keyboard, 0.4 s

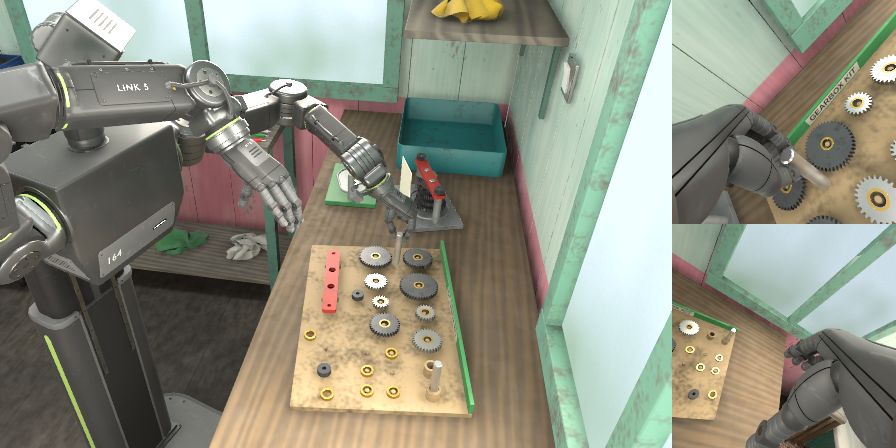R -100 466 700, 0 100 0, 89 0 -46, 81, tips 13 -10 103, 18 89 104, 3 90 105, -11 90 102, -24 88 86. L 147 740 1009, 0 100 0, -97 0 24, 3, tips 12 -31 104, 18 -52 106, 5 -40 104, -8 -36 47, -19 -35 42. Base. Camera 883, 0 57 82, 100 0 0

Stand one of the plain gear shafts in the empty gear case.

L> a15 f1 w94 q1 x3 thumb 1 -1 -1 middle 0 -1 0
